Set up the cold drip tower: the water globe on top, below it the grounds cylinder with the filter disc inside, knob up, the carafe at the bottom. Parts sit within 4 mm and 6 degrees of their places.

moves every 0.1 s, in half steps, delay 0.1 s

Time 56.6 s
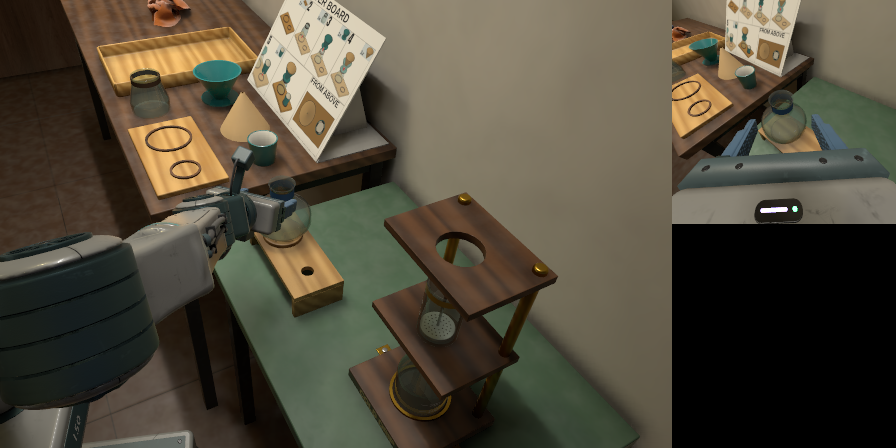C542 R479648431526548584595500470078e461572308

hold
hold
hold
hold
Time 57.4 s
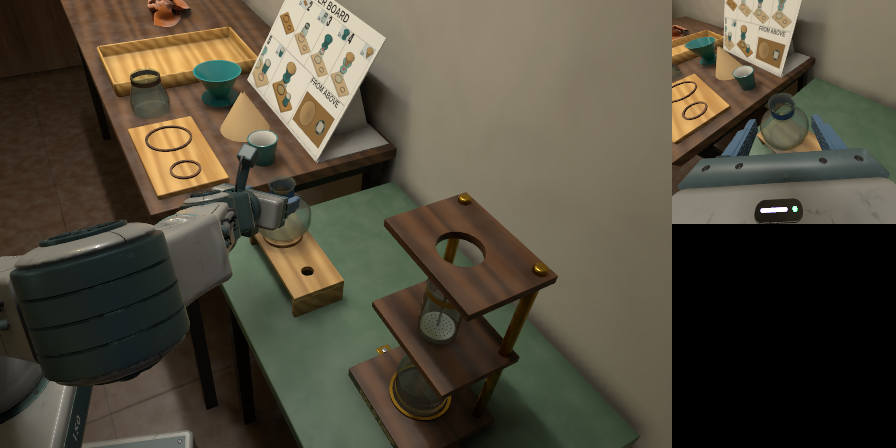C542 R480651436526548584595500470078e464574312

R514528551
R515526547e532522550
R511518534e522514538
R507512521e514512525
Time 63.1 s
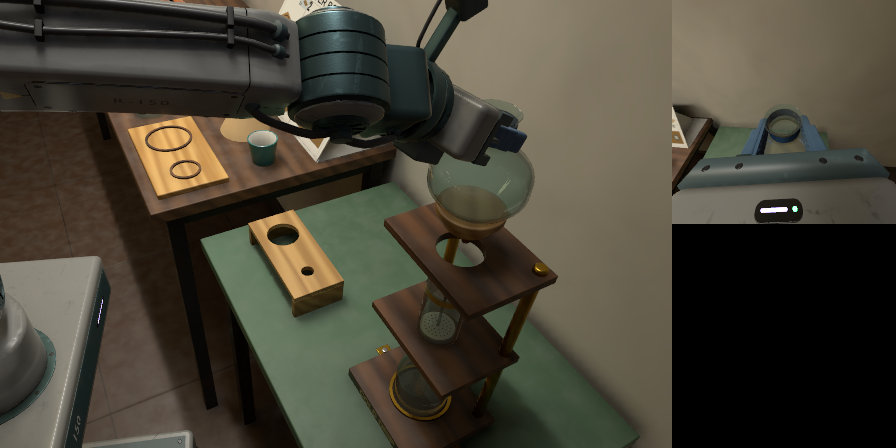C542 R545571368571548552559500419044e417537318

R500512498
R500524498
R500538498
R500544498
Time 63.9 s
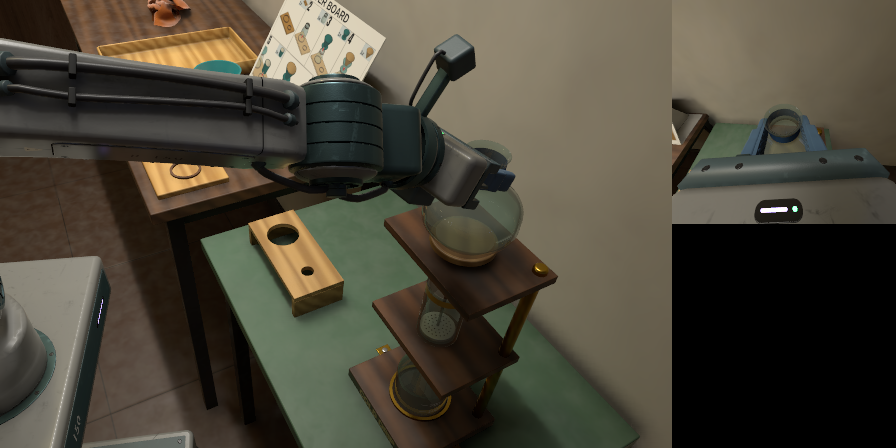C542 R545584368571548552559500419044e420540313

R500508498
hold
hold
R500502500500500502523
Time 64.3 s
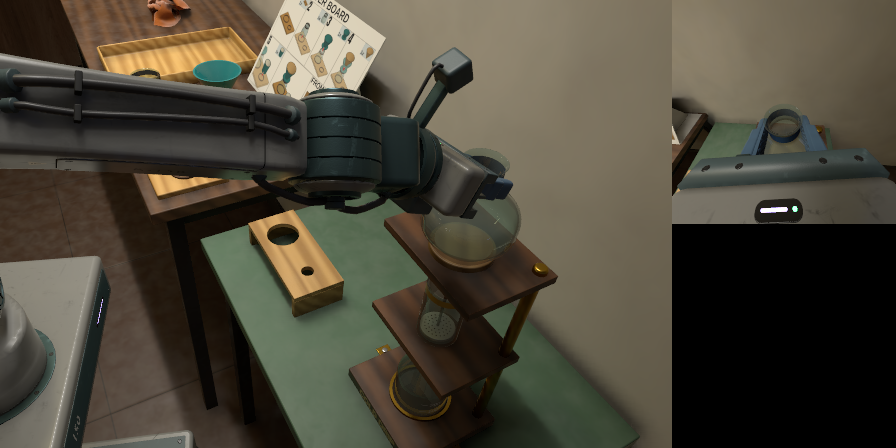C542 R545586368571547552559500419044e421541312

hold
hold
hold
hold
hold
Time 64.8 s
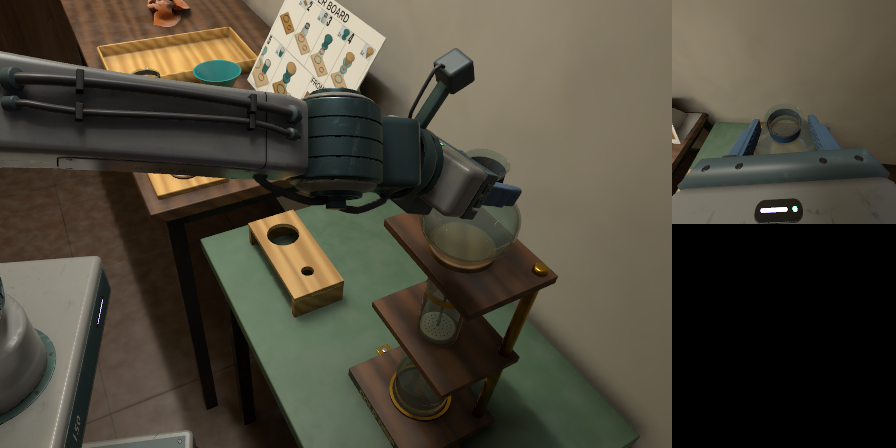C542 R545586368571548552559501419067e421541312

R489494492
R476486484
R460478473
R453474466e443492487
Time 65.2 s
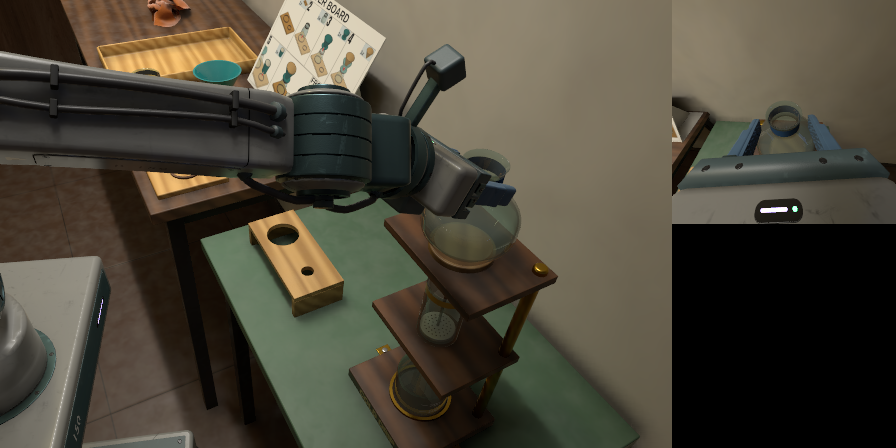C542 R542584365571548552559500419067e418540312

R448474461e440494484
R446478459e438496484
R444482458e436498483
R442484458e436502483
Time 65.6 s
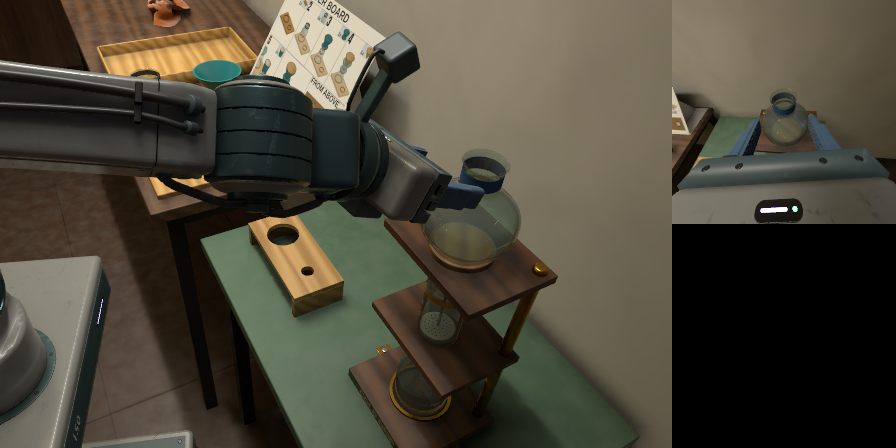C542 R531579357571548552559500419067e405538309

R444484460e438506484
R449486463e444506485
R462490471e457506489
R475494482e473504493
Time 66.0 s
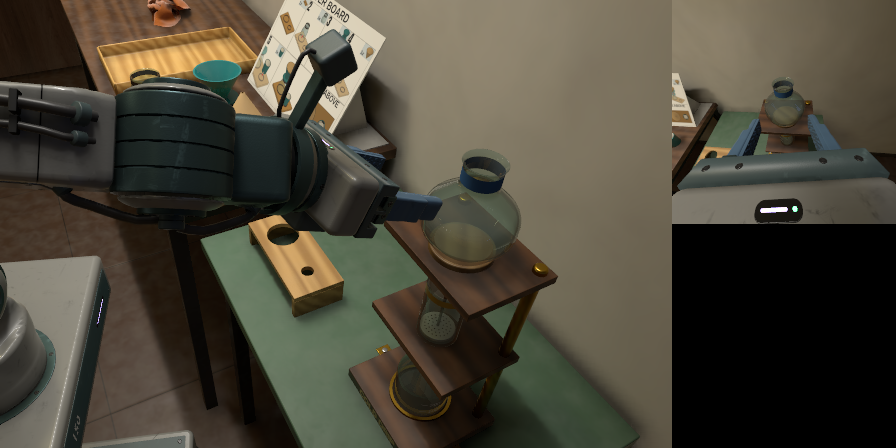C542 R519575349571548552559500419067e392539306

R487498492e487502496
Re496500499
hold
hold
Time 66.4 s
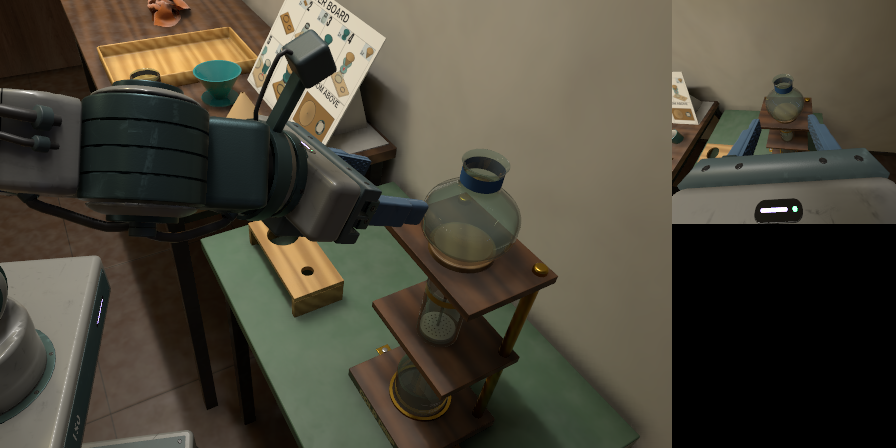C542 R517575347571548552559500419067e388540305

hold
hold
hold
hold
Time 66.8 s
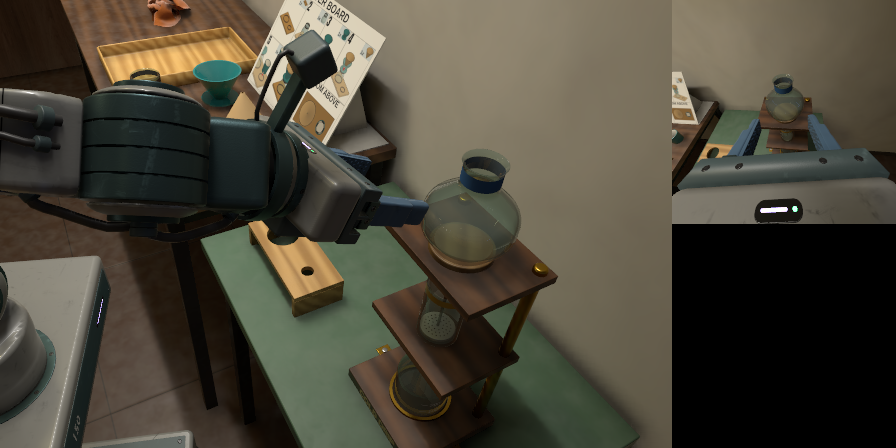C542 R517575347571548552559500419067e388540305

hold
hold
hold
hold
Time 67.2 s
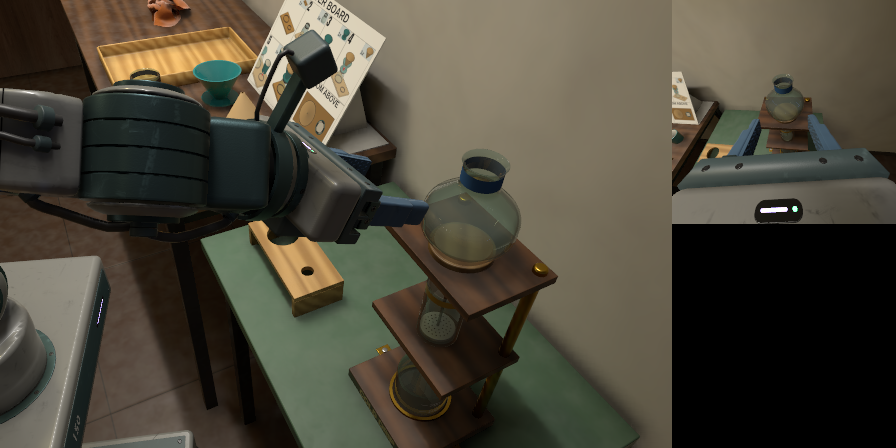C542 R517575347571548552559500419067e388540305

done
